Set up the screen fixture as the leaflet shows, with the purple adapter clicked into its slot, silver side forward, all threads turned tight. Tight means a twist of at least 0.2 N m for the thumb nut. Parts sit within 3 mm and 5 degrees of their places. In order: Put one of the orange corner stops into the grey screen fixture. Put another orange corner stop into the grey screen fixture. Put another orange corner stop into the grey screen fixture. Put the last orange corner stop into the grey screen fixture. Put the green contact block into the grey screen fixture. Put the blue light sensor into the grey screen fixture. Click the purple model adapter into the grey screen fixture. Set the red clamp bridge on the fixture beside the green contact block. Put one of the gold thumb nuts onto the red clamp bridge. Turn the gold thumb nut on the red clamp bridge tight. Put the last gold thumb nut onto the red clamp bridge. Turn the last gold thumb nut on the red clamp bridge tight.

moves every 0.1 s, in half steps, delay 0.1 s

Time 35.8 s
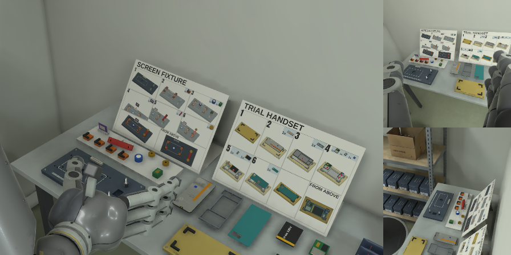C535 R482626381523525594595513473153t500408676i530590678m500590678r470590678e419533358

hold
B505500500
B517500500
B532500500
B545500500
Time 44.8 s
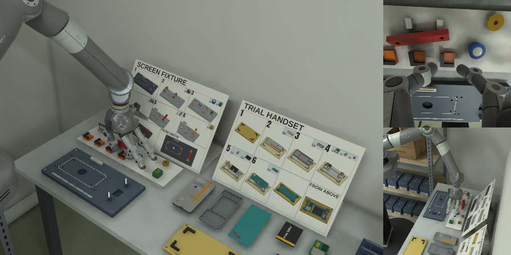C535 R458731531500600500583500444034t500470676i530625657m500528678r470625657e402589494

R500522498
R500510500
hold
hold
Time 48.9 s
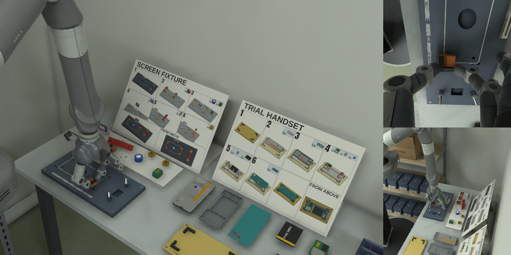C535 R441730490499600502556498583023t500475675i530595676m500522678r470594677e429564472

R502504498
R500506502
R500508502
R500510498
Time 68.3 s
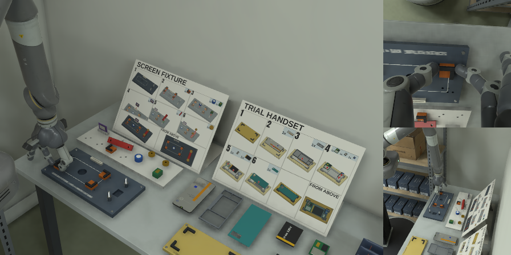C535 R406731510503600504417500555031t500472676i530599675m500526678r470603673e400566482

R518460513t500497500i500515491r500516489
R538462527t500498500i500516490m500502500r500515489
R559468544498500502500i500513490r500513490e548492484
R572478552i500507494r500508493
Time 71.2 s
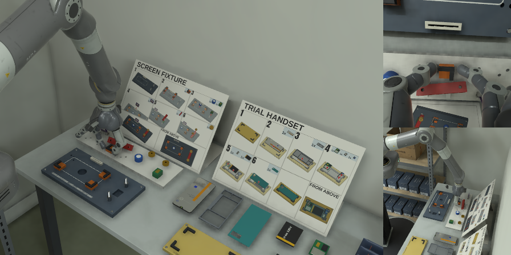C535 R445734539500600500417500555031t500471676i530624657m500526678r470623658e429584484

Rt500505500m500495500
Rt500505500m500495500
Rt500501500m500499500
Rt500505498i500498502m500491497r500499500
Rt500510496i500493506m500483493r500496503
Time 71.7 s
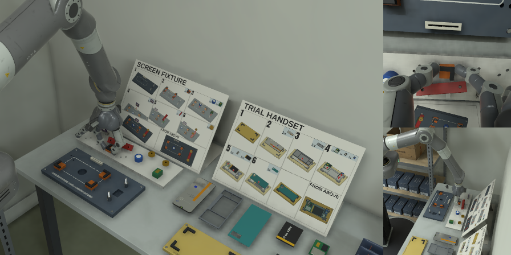C535 R445733539500600500417500555026t500474676i530624657m500523679r470623658e429584484

Rt500514495i500493506m500478491r500493506
Ri500492506r500494505
R500496500i500492506m500479492r500495504
R500488500i500492506r500495503
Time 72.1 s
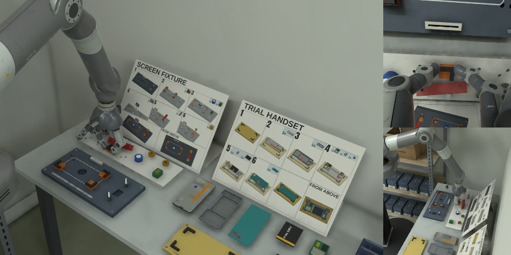C535 R445734539500600500417500555024t500475675i530616664m500522677r470614666e429584484

R496476499500506500500i500492505r500496503
R491464496500514500500t500514495i500492505r500497502
R479460492500530500500i500492505r500495503
R466466488500548500500i500492505r500498501
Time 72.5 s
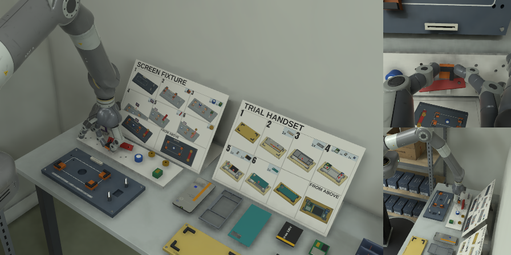C535 R443728538500600500422500562023t500475675i530606671m500522677r470609670e426578482

R456476484500560500500i500493504r500498501
R453482481500566500500i500496502r500497502
R451488481498570500500
R451492481498572502500i500498500
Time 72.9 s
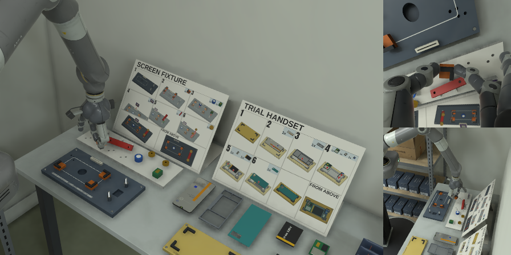C535 R434723535500600501458500591023t500475675i530598675m500522677r470605672e415571482

R449496480500572502500
R451500481500572500500i500497501r500501499e436488506
R451506481498568500500
R452510483498564500500
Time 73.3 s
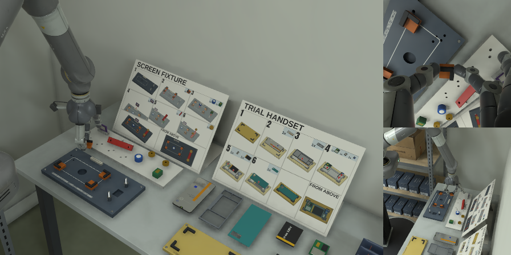C535 R423722530500600500513500599023t500475675i530596676m500522677r470603673e402568484

R462516485500556500500r500498501
R468520486500546500500
R477524490500532500500r500496502
R489524496500516500500
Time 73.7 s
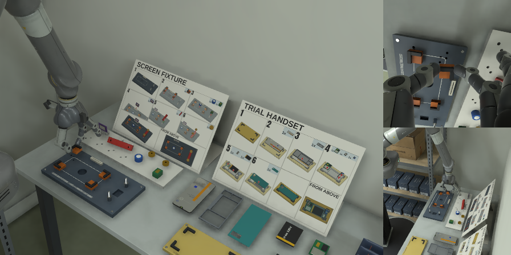C535 R414726527500600500551500586023t500475675i530595676m500522677r470602673e394570485

R496520497500506500500
R500512498r500497501
R500504500
hold
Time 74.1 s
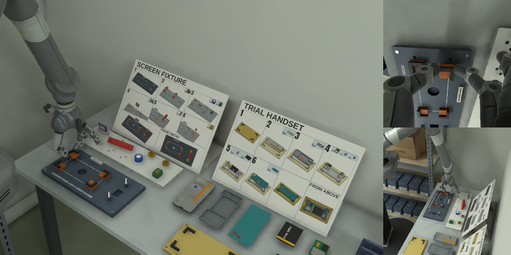C535 R414730527500600500555500583023t500475675i530595676m500522677r470598675e394572487

Rr500497501
hold
hold
R498502500499502494500
R498502500498502489500
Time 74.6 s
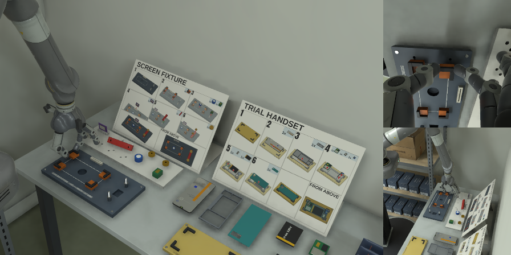C535 R414730527501600500555500583023t500475675i530595676m500522677r470595676e392573487

R496504501498500491500
R498506500
R502506498
R502506500
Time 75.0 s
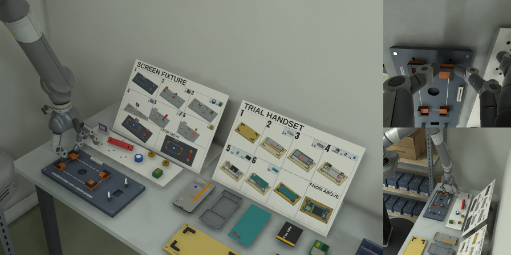C535 R413731527505600498556498583023t500475675i530595676m500522677r470595676e388574488

R498508502
R498510500
R500506500
hold
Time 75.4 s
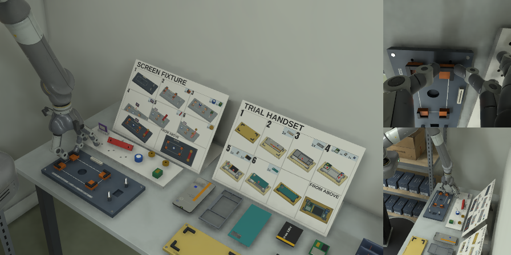C535 R413732527505600498556498583023t500475675i530595676m500522677r470595676e388575489

hold
R500502500t500510497m500484495
R500504500t500503499m500494498
R500502500t500499500m500501500
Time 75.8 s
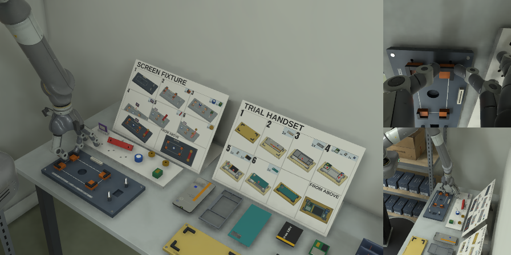C535 R413733527505600498556498583024t500475675i530595676m500522678r470595676e388575489

R500500500t500498500m500502500
R500492500t500496500m500502499
R502482498t500497500
R515470497502508500500
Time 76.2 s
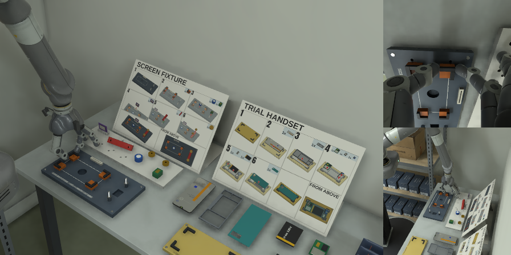C535 R413731527505600498556498583029t500473675i530595676m500525678r470595676e388574488

R532462492502520500500i500511494m500502500r500511494
R559464487502534498500i500517491m500502501r500517491
R583470483504546499500t500499501i500517490r500517490
R595480479506554499500i500515490r500515490
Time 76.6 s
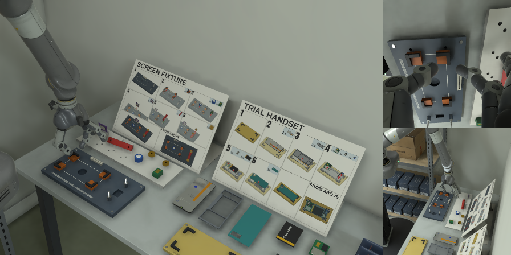C535 R423724525506600500570496571032t500472675i530607670m500527678r470608670e392568485

R602484478508556499500i500513490r500513490
R602488478508558499500i500510492r500510492
R602490478508558499500i500506495r500506495
R604492479506558499500i500503497
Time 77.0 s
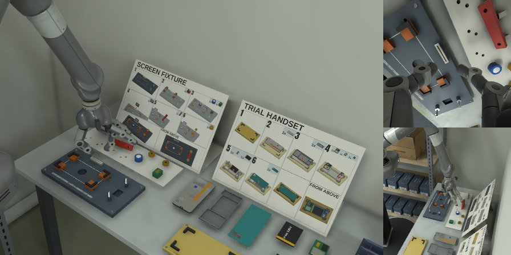C535 R445721520507600503594493533034t500471676i530622659m500527678r470622659e404568483

R602496476508558499500
R602500478508558499500i500501499r500501499
R602500478508556501500
R595504479508554501500i500501500
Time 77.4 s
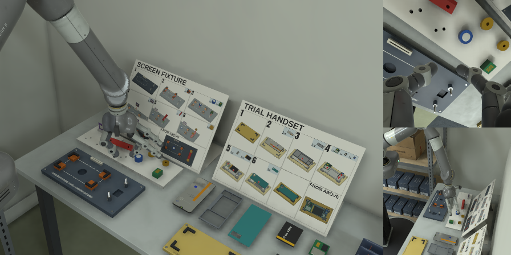C535 R468720515508600505599493489034t500471676i530624657m500527678r470624657e414571483

R589508480508550499500
R574512483508542499500e536530505
R561514487506534501500
R545518490504526501500
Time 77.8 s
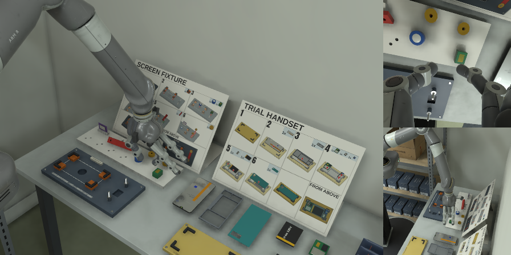C535 R486722511509599507589495454034t500471676i530625657m500527678r470625657e423578484

R530518493504516499500
R515512497502508498500
R504506499
hold
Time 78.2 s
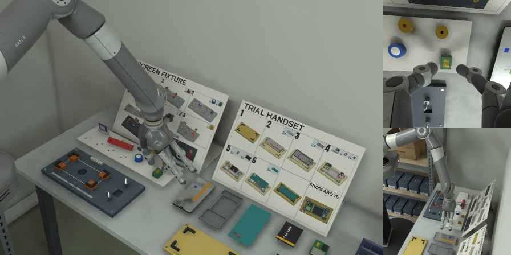C535 R492725510509599508583497445034t500471676i530625657m500527678r470625657e426581484

hold
R498500500
hold
hold
hold
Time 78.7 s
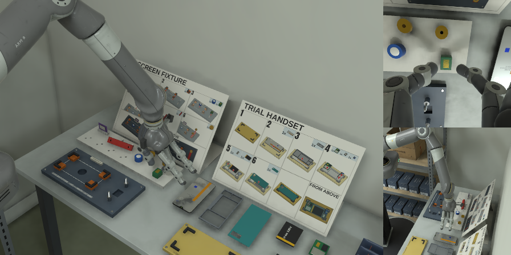C535 R492725510510599508583496445034t500471676i530625657m500527678r470625657e425581484

R500508500
R500518500
R500528500
R502528500
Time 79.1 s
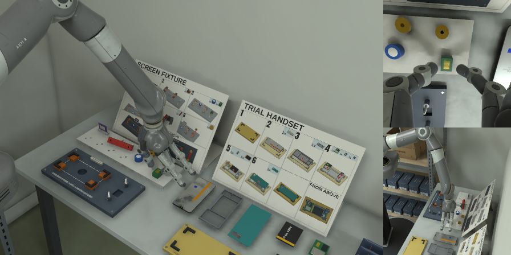C535 R492729510510599508583496445034t500471676i530625657m500527678r470625657e427583485

R502520500
R500510500
hold
R498500500
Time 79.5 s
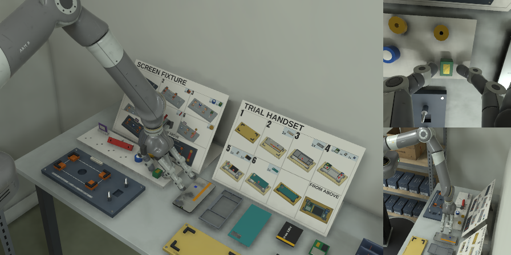C535 R492732510510599508583496445034t500471676i530625657m500527678r470625657e428585485

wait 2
Rt500505500m500496500
Rm500495500
Rt500506500m500495500
Rt500506500m500495500
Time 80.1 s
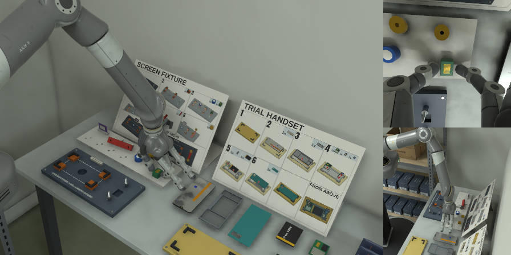C535 R492732510510599508583496445026t500474676i530625657m500524678r470625657e428585485

Rt500505500m500495500
Rt500501500m500499500
Rt500504498i500499501m500493497r500498502
Rt500509496i500495504m500486494r500494505
Rt500512495i500491508m500482493r500493506
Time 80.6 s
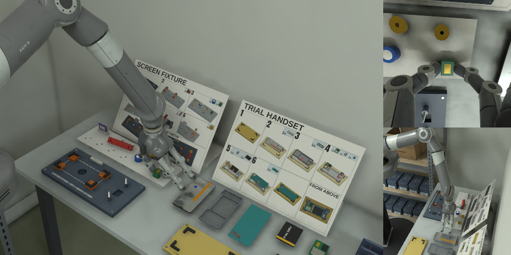C535 R492732510510599508583496445020t500478676i530624657m500521678r470624658e428585485

R500492500r500492506
R500484500i500492506r500492506
R494470497i500492506r500492506
R488460490i500492506r500492505
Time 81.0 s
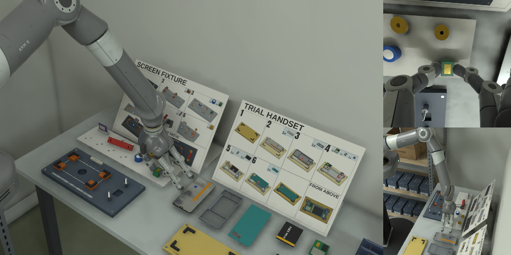C535 R492730510510599508583496445019t500479675i530615665m500520678r470615664e427584485

R472454476i500492505r500492505
R456454461i500497502r500492505
R440460450i500499500r500492505
R429470442i500498501r500492504
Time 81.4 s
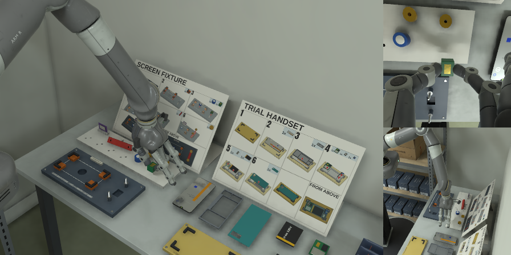C535 R484720504510599509583496445019t500479675i530606671m500520678r470604672e422569479

R422486437
R425500435i500495503r500495502
R435522443
R449540458
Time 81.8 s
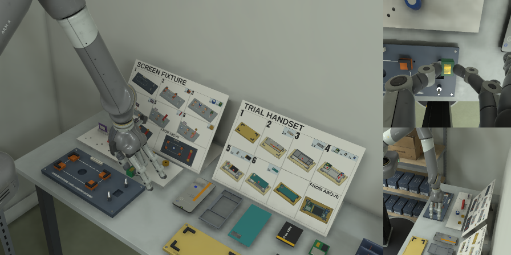C535 R468718490510599509583496445019t500479675i530603673m500520678r470597675e423559470

R467548471
R483546485
R493536493
R498524498
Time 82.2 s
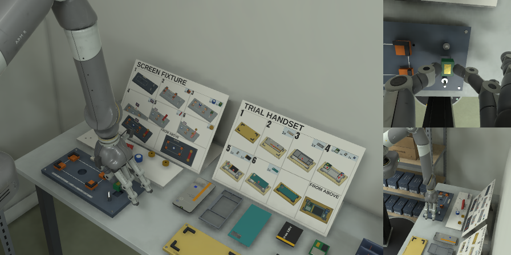C535 R461728485510599508583496445019t500479675i530601674m500520678r470596676e440563463

R500512500
R500506502
hold
hold
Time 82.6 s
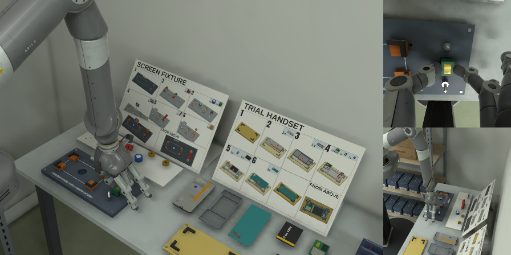C535 R461730485510599508583496445019t500479675i530601674m500520678r470596676e443565462

hold
R498500502
R496502501
R498504502
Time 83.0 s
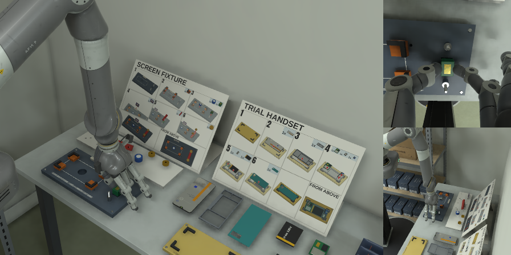C535 R461730485510599508583496445019t500479675i530601674m500520678r470596676e443565462

R500506500
R500508500
R500510500
R500506500
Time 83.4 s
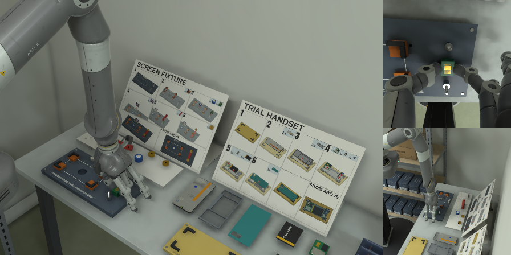C535 R461732485510599508583496445019t500479675i530601674m500520678r470596676e446567462

hold
hold
R500504500t500505498m500491497
Rt500499500m500499500
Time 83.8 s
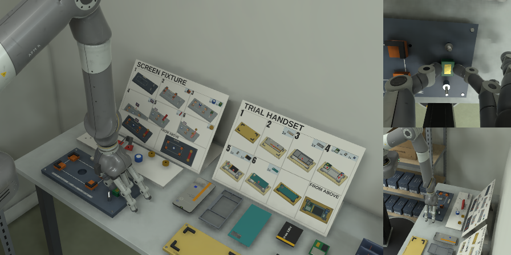C535 R461732485510599508583497445019t500479675i530601674m500521678r470596676e446567461

R500502500498498500500t500498500m500501500
R500500500t500497500m500502499
R498494500t500496500m500503499
R500486500t500490501i500507496m500507500r500508496
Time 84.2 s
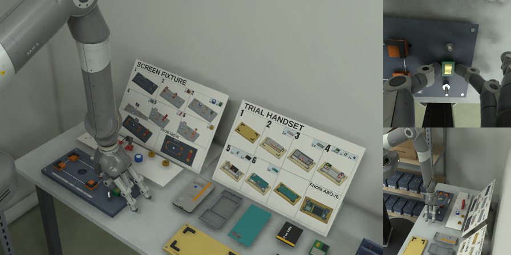C535 R461732485509599508584496446024t500476675i530601674m500524677r470596676e444566463

R503472507t500491501i500513491r500516491
R503464515500498500500i500517488r500517490
R508462534500494500500i500515489r500516490e410484544
R515466550500492500500i500511492r500512491e417496544
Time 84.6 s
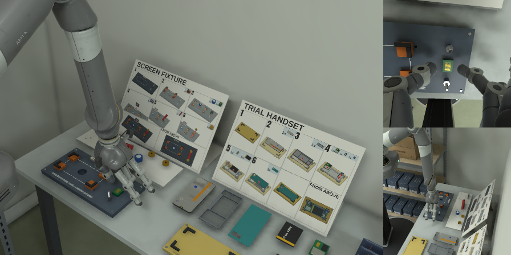C535 R461726488509599508584497447038t500469676i530616664m500530678r470612667e434563467

R519470564500490500500i500506495r500510492e423506543
R522474579500488500500e433516543
R524480588498486498500i500502498e450526540
R526488592500484498500e467534535
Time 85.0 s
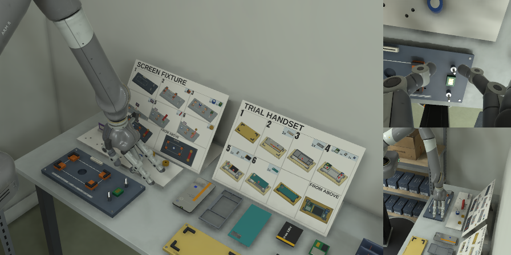C535 R466719506509599509589496455039t500468676i530624658m500530678r470624658e415565478

R526496588500484500500r500501499e482540531
R524504580500486500500i500503497e493542529
R520514569502488500500i500503497
R514522554502492498500
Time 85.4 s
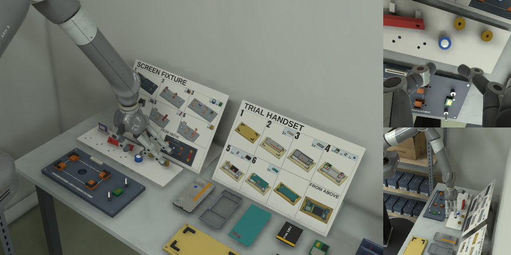C535 R471720523507599509594497465039t500468676i530622659m500530678r470624657e413574485

R511526539502494498500
R506526523
R504520509i500504496
R502512502
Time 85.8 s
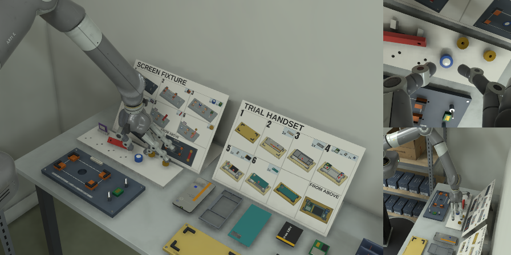C535 R473725529507599510595496468039t500468676i530622659m500530678r470624657e414581488

hold
hold
hold
R500508500
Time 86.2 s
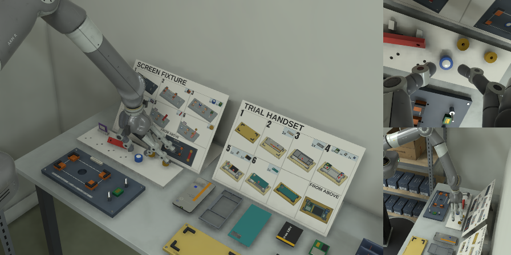C535 R473726529507599511595496468039t500468676i530622659m500530678r470624657e415581488

R500518500
R500528502
R500530502
R500520498
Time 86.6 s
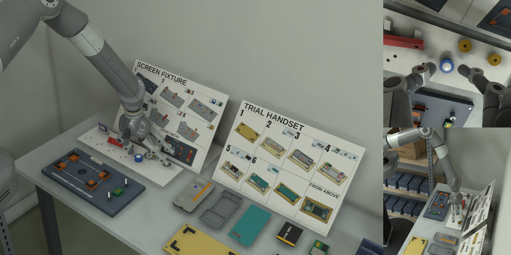C535 R473731529507599510595496468039t500468676i530622659m500530678r470624657e416585489

R502508498
R500502500
hold
hold
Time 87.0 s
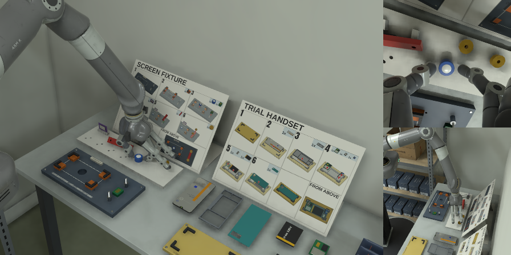C535 R473732529507599511595496468039t500468676i530622659m500530678r470624657e417586489

hold
Rt500504500i500503498m500496500
Rt500505500m500495500
hold
Rt500505500m500495500
